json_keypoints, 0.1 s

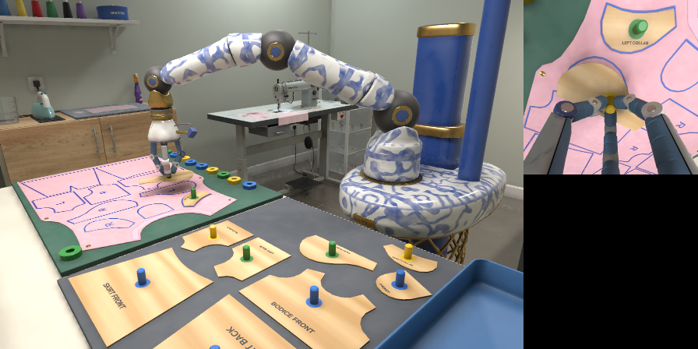R 484 -451 78, 0 -1 -100, 100 1 0, 9, tips 0 -13 146, 11 6 146, -11 6 146. Base. Camera 908 480 386, -61 -73 -32, -76 65 -3
{"arm": {"points": [484.1, -450.3, 197.5, 469.5, -451.7, 77.5, 499.0, -451.2, 77.6], "thumb": [0.0, -13.3, 145.9], "index": [11.0, 6.1, 146.1], "middle": [-10.7, 5.8, 146.2]}, "base": [0.0, 0.0, 0.000]}

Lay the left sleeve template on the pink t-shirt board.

{"arm": {"points": [484.1, -451.5, 194.1, 474.4, -453.0, 74.1, 494.4, -452.8, 74.1], "thumb": [0.0, -6.7, 142.8], "index": [1.8, 0.9, 141.2], "middle": [-1.5, 0.6, 141.3]}}
